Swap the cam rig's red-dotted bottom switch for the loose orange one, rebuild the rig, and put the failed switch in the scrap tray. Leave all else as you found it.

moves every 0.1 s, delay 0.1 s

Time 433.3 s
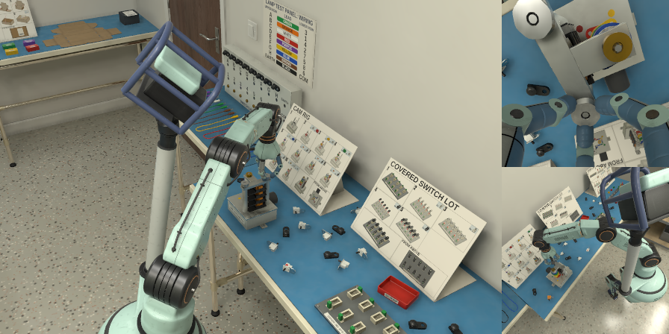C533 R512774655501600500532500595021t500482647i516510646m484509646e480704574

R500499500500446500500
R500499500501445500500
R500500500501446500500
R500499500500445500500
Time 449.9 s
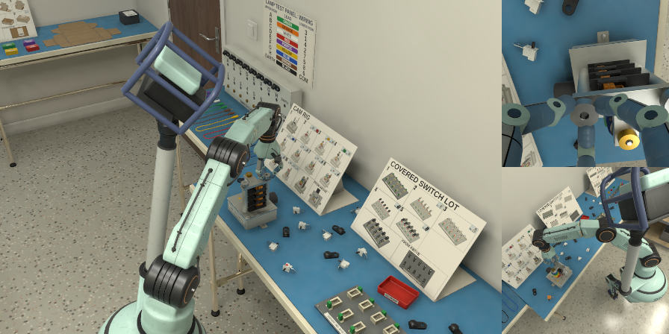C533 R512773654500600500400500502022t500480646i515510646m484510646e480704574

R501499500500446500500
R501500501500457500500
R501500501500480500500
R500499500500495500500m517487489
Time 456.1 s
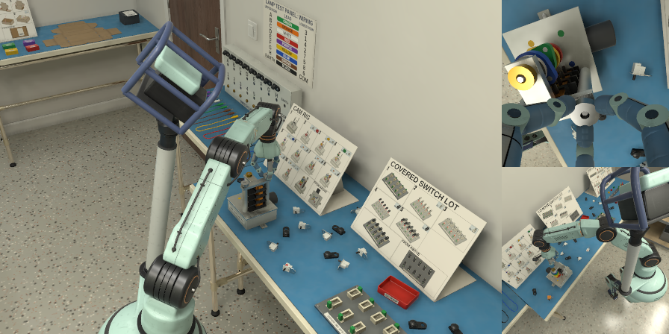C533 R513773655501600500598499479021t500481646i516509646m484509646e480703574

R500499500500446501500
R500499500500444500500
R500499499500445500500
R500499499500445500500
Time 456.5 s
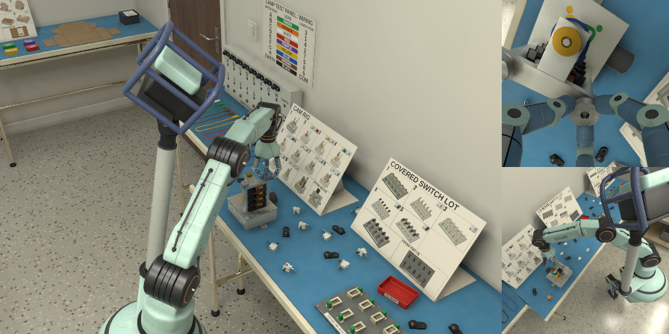C533 R513773655500600500581500558021t500481646i516509646m484509646e480704574

R500499499500446500500
R500499499500445500500
R500499500500445501500
R500499500500445501500i481490489m519487488
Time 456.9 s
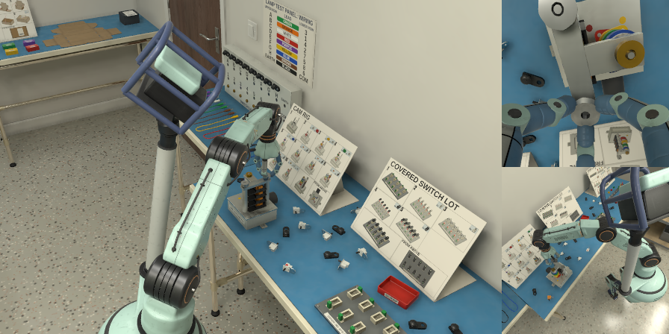C533 R513773655501600500512500599021t500481646i516509646m484509646e480703574

R500499499500444500500
R500499499501445500500
R500499499500446500500
R501499499500446500500
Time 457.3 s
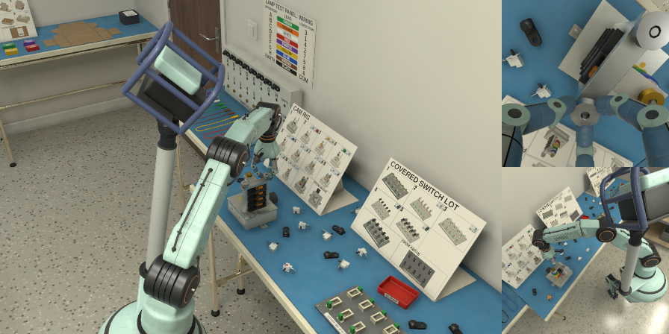C533 R512773655500600501434500575021t500481646i516510646m484508646e480703574

R501499500500446500500
R501499500500446500500
R500499500500446500500i482488489m520489488
R500499500500445500500
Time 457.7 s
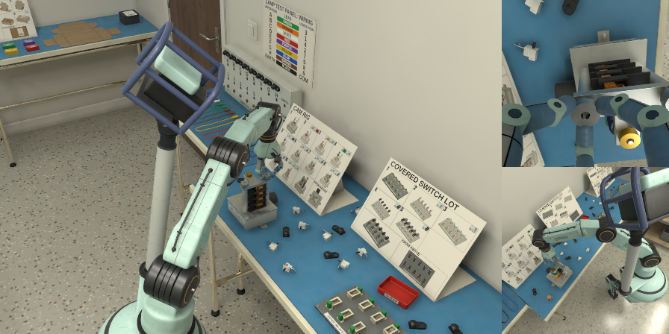C533 R512773655500600500400500503021t500481646i516510646m483509646e480704574

R501499499500445500500
R501499499501457500500
R501499500501480500500
R501499500500495500500
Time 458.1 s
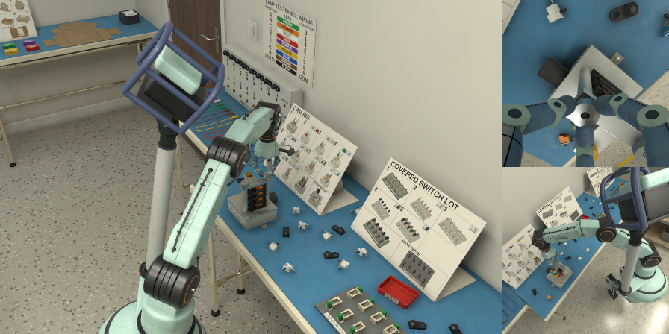C533 R512773655500600500426500433021t500481646i516510646m484509646e480703574

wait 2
Rt500507497i491494495m511494495
Rt500499500i499500500m501500500
Rt500498500i502501500m498501500
Rt500496500i504502500m497502500
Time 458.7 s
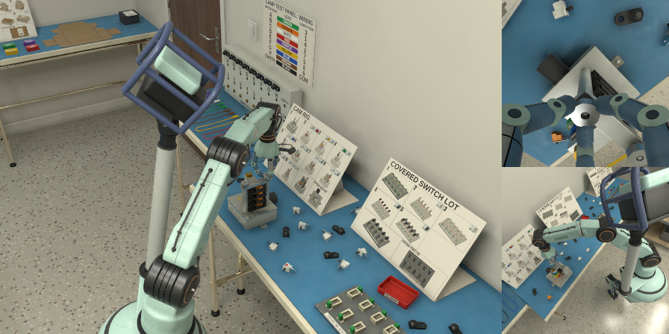C533 R513773655500600500429500430023t500481646i516510646m483510647e480703574

R500500500t500496500
Rt500498500m498501500
hold
Rt500499500i502501500m498501500
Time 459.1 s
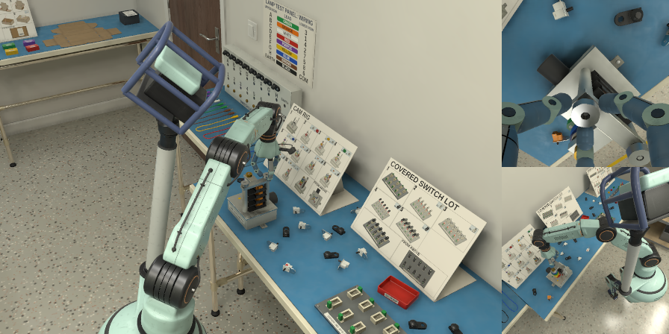C533 R513773655500600500429501430031t500476646i520512646m480512647e480703574

R500500500500512500500
R500500500500534500500
R500500500500549500500
R500500500500555500500t500499501
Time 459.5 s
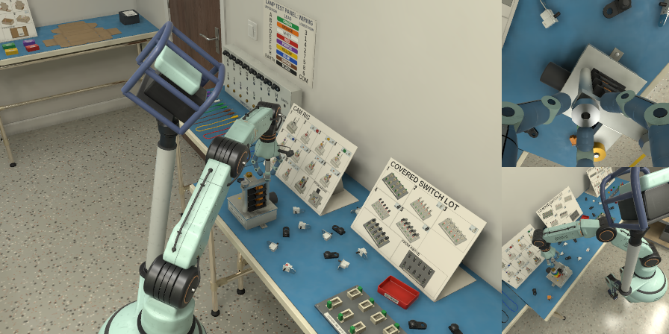C533 R513773655500600501410501457034t500476646i521513646m478512647e480703574

R500500500499556500500
R500500500499556500500t500499500
R500500500500555500500
R500500500500555500500
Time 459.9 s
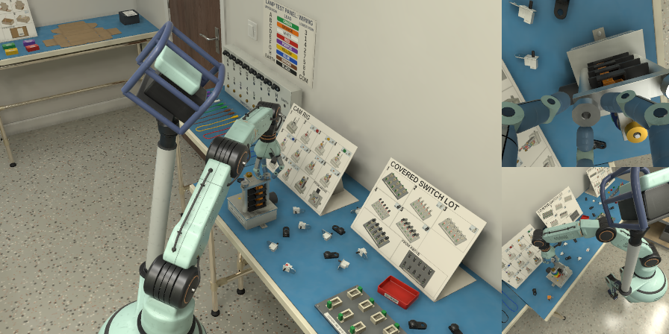C533 R513773655500600500408500539035t500474647i522513646m478512647e480704574

R500500500500554500500
R500501500500554500500
R500500500500555500500
R500500500499554500500
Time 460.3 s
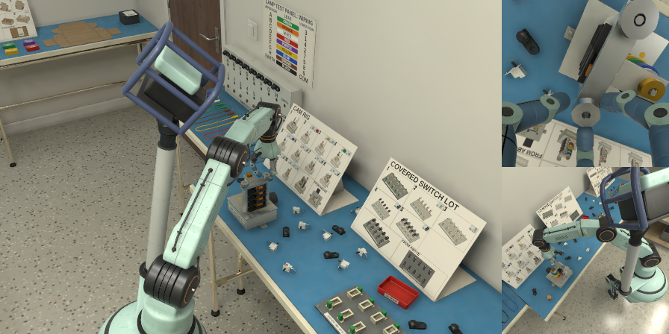C533 R513773655500600501467500594035t500474646i522513646m478512647e480703574

R500500500499554500500
R500500500500555500500
R500500500500555500500
R500500500500555500500
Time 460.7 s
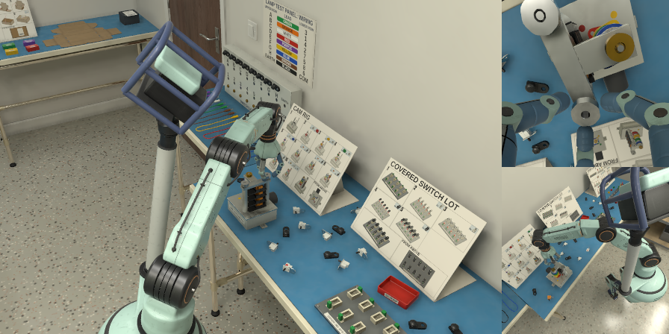C533 R513773655500600500546500589035t500474646i522513646m478512647e480704574

R500500500500555500500
R500500500500555500500
R500500500500555500500
R500500500500554500500
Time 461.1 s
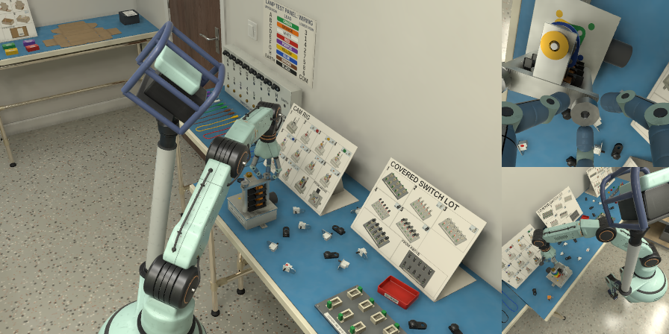C533 R513773655500600500597500525035t500474646i522513646m478512647e480704574

R500500500500555500500
R500500500499555500500
R500500500499554500500
R500500500500555499500
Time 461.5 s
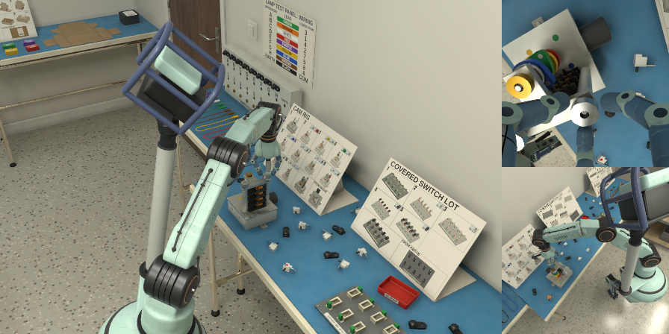C533 R513773655500600500584500445035t500474646i522513646m478512647e480704574

R500500500500555499500
R499500500500555500500
R500500500500542500500
R500500500500520500500
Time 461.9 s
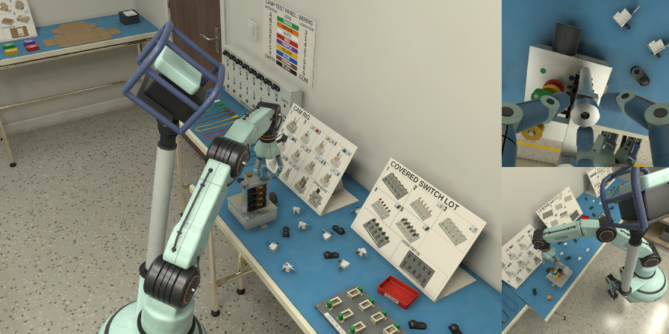C533 R513773655500600501519501402035t500474646i522513646m478512647e480703574

hold
hold
Rt500505500i496497500m505497499
Rt500510500i492495500
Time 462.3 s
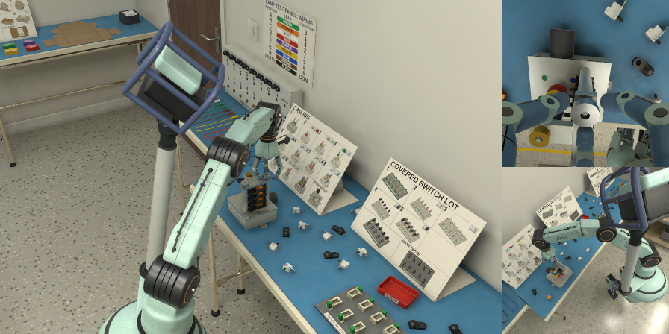C533 R513773655500600501508501400035t500474646i522513646m478512647e480703574

Rt500504500i497498500m505498500
Rt500505500i496498500m504498500
Rt500503498i496497498m504498498
Rt500510496i488493494m511494494
Rt500512494i485491492m514492492
Rm513492493
R500499499500496500500
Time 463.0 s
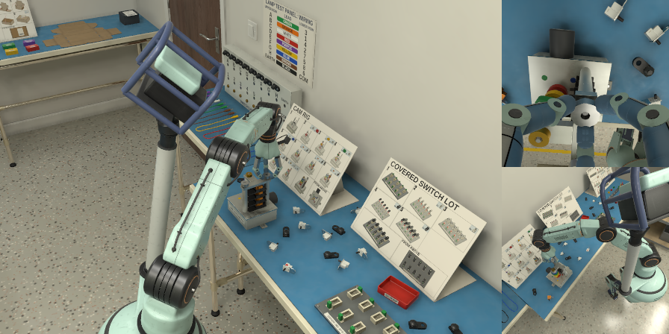C533 R513773655500600501509501400022t500481646i516510646m483510646e480703574

R500499499500477500500
R500499500500456500500i487492493
R500499500500447500500t500513494i486491492m515493492
R500499499500446500500t500514494i484489491m517492491
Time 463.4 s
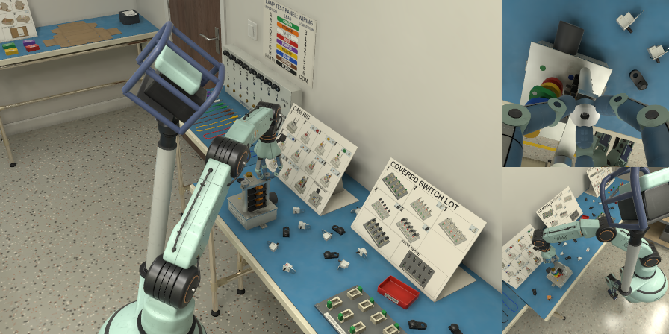C533 R513773655500600500542500409022t500481646i516510646m483509646e480703574

R500499499500446500500t500516492i482488489m519491489
R500499499500446500500
R500499499500446500500
R500499499500446500500m518490490
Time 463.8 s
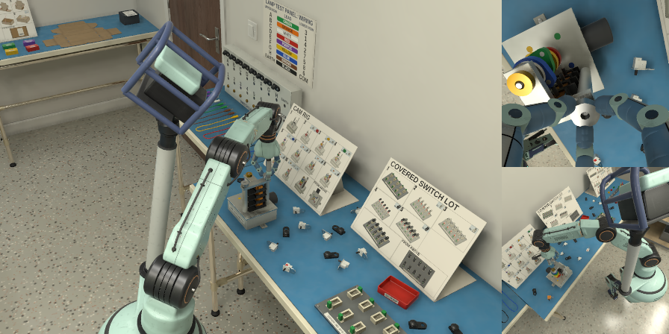C533 R512773655501600500595500470021t500481646i516510646m483509645e480703574

R501499499500446501500
R501499499500446501500
R501499500500445500500
R500499500500445500500
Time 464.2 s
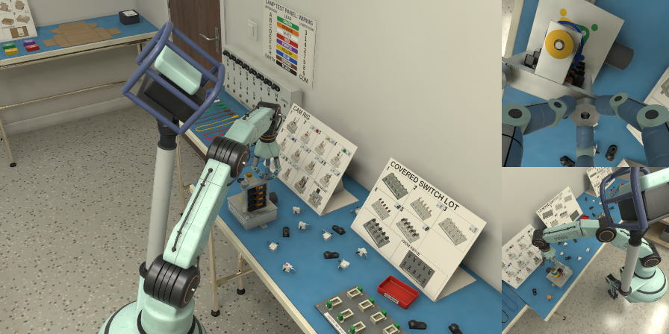C533 R512773655500600500587500549021t500481646i516510646m484509645e480704574

R500499499500445500500
R501499499500445500500
R501499500500446500500
R501499500500445500500
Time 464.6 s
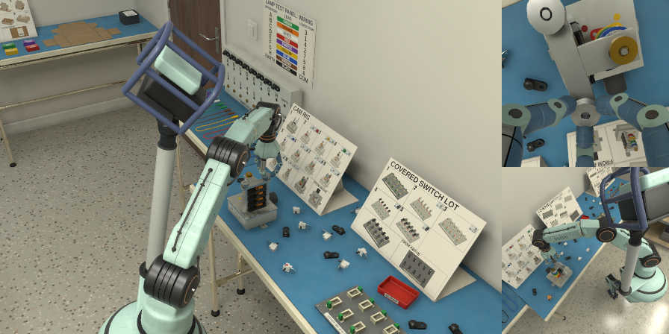C533 R512773655500600500522500597021t500482646i516510646m483509646e480703574

R501499500500445500500
R501499500500445500500
R501499500500446501500
R501499500500445501500t500515493i482487489
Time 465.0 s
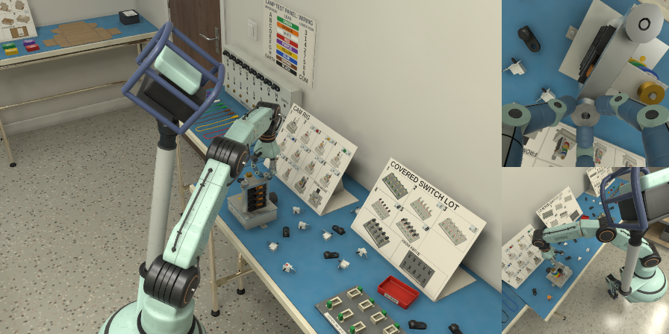C533 R512773655501600500443500582021t500482646i516510646m483509645e480704574

R500499500501445500500
R500500500501445500500
R500500500500446500500
R500500500500445500500
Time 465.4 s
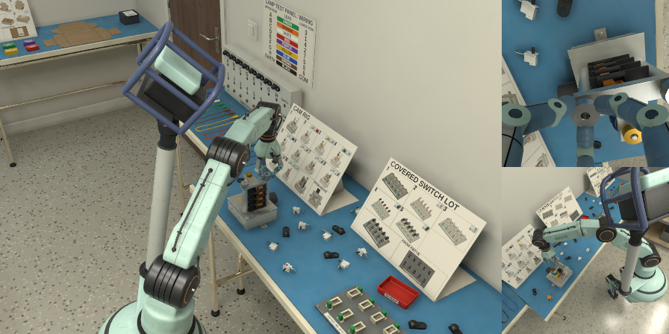C533 R513772655500600500401500513021t500482646i516509646m484509646e480703574

R500500500500446500500
R500500500500450500500
R500500500500469500500
R500500500501489500500
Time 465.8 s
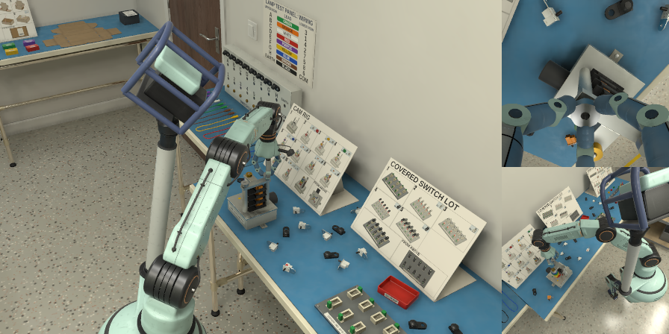C533 R513772655500600500422500437021t500481646i516509646m484509646e480704574

hold
hold
R500489500t500514493i482489489m517490490
R501479497500503500500t500513494i484489491m515491492
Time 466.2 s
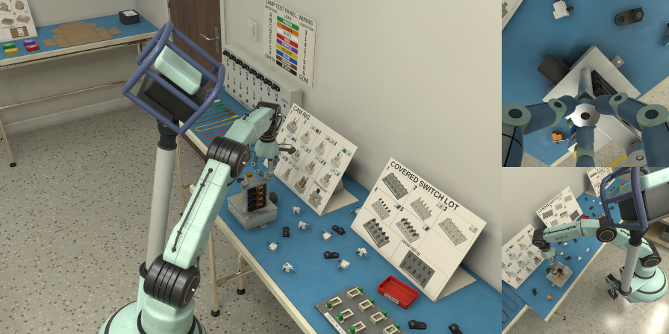C533 R513772655500600501429501430021t500481646i516509646m484509646e480703574

R503480482500516500500i485490491m514492492
R507487465499530500500t500512495i486490492m513492493
R509496453499540500500t500511495i486491492
R510506450500545500500i487491492
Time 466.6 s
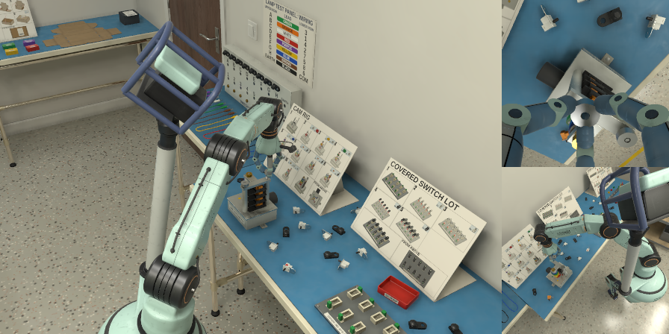C533 R514765647500600500414501448022t500481646i516509646m483509646e480697567

R509514452500546500500t500511495i487491493m512493494
R509519454499546500500
R509523454499546500500
R509524454499546500500
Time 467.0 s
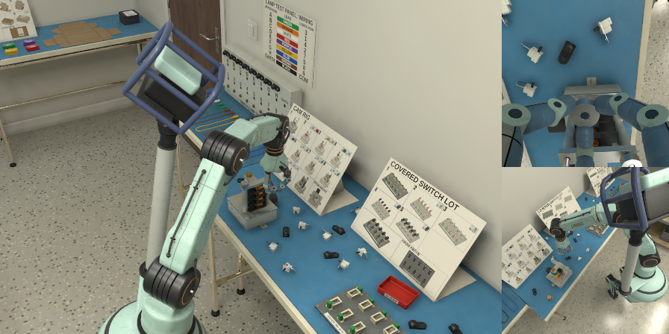C533 R518771626501600501401500515022t500481646i516509646m483509646e480685551

R509524455499545500500
R509526455500546500500
R508525456500545500500
R508525455499546500500
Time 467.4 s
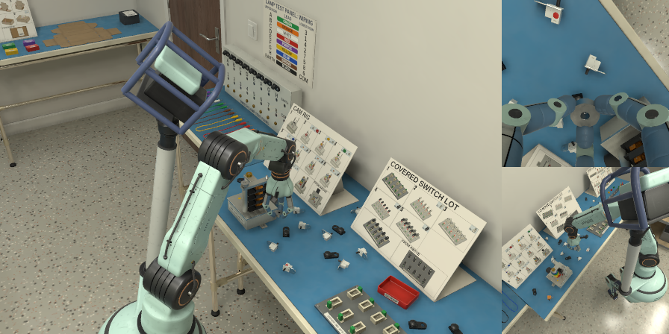C533 R522782606501600501434500575022t500481646i516509646m483509646e480681540

R509526455499546500500
R509526455499546500500i488492493m511493494
R509525456499545500500
R509525456500546500500
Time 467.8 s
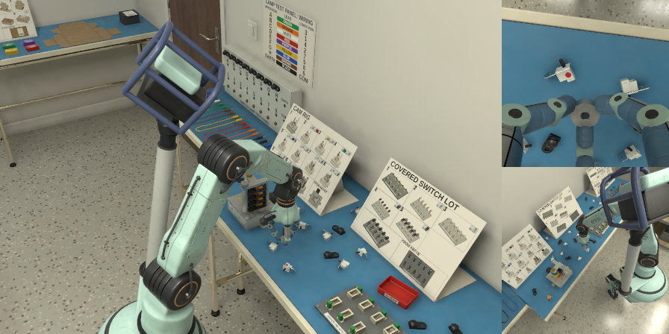C533 R526793586500600500497500600022t500481646i516509646m483509646e481679533

R508525455500546500500
R508525457499543500500
R507526464499537500500
R505525474499526500500
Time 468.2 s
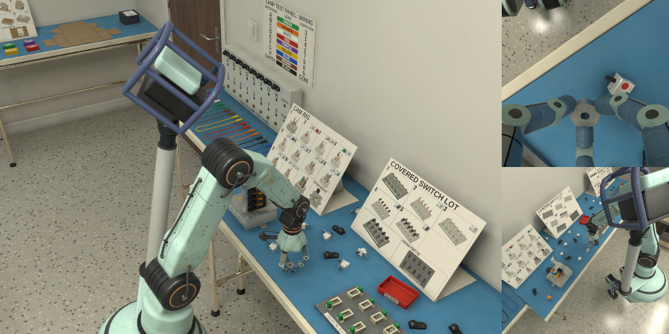C533 R530805566500600501562499579022t500481646i516509646m483509646e484679528

R503523485499515500500
R501519496
R499511500
hold
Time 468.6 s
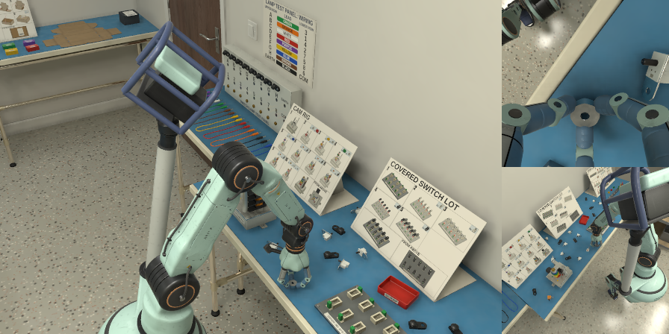C533 R532815559500600500580500561022t500481646i516509646m483509646e490683529

R500500500
hold
hold
hold
Rt500505498i494496497m506497497
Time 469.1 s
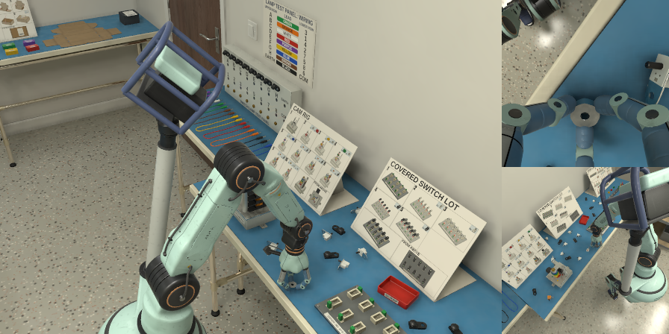C533 R531816559500600500579500561022t500481646i516509646m483509646e490683530

Rt500501500i499500500m501500500
Rt500498500i502501500m498501500
Rt500496500i504502500m497502500
Rt500496500m496502500
Rt500497500
Rt500498500i502501500m498501500
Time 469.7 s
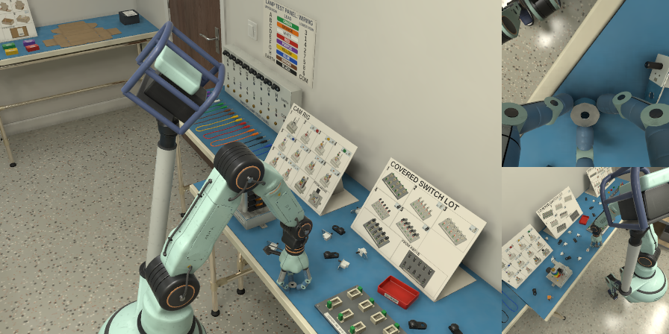C533 R531816559500600500579500561029t500477647i519511646m480511646e490683530

Rt500498500i502501500m499501500
hold
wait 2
R499485502500501500500
R498470506500504500500
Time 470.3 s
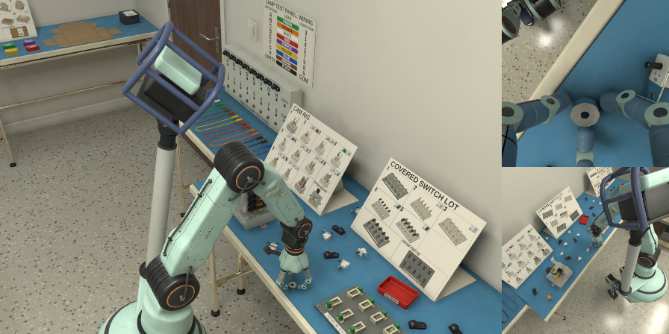C533 R531815559500600500579500561035t500474647i522513646m478512646e490683530

R492466517500513500500
R486468530500523500500
R483470537500527500500
R482471539500528500500
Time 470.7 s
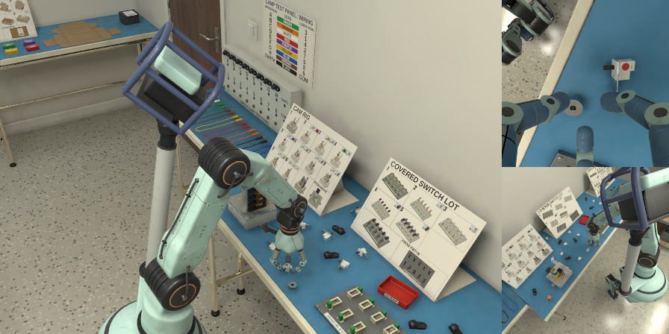C533 R527800569501600500592499539035t500474647i522513646m478512646e481678527

R482471539500528501500
R482471539500528501500
R482471539500529501500
R483472539500529500500
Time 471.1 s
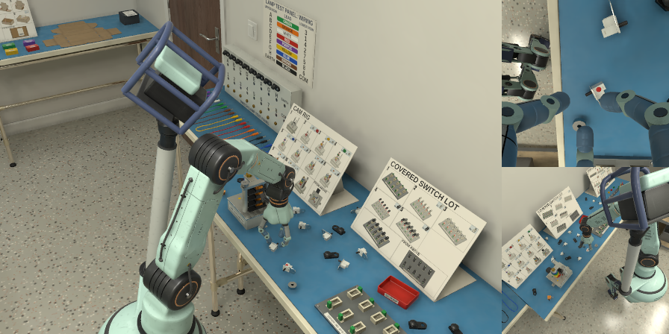C533 R519787586501600500600499497035t500474647i522513646m478512646e476676529

R483472539500529500500
R482472539501529500500
R481474540501529501500
R480477543500530501500
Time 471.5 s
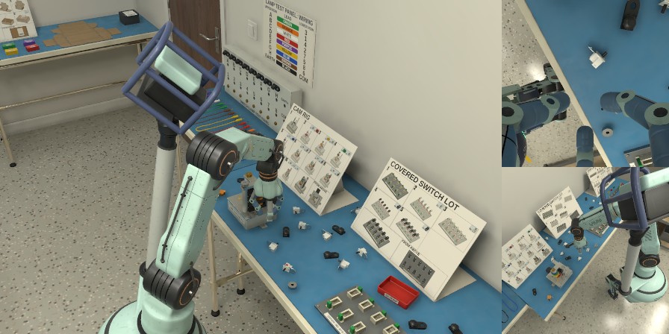C533 R511775603501600500589499455035t500474647i522513646m478512646e473676533

R480482545500530500500
R480487545500530500500
R479492546501529500500
R478496547501529500500
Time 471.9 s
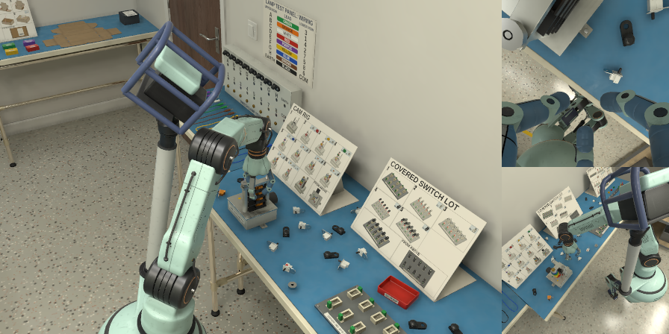C533 R502767623500600500560499420035t500474647i522513646m478512646e473679543

R478499547500529500500
R479500545500528500500
R487501528501517500500
R496500510501506500500
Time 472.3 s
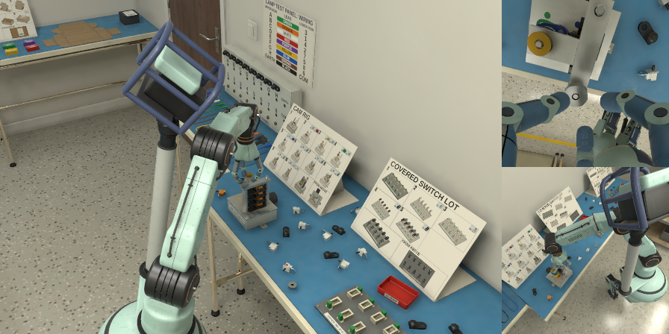C533 R493767643500600499524499403035t500474647i522513646m478512646e472687559

hold
R500500499
R500502500
R500508500
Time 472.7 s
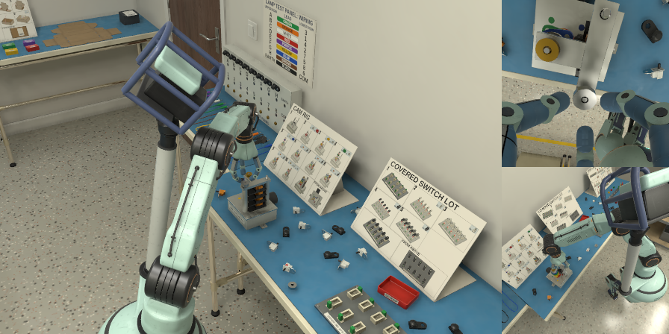C533 R492767643500600500522500402035t500474647i522513646m478512646e471688561

R501515500501499501500
R501517500
R501513499500500500500
R500507499
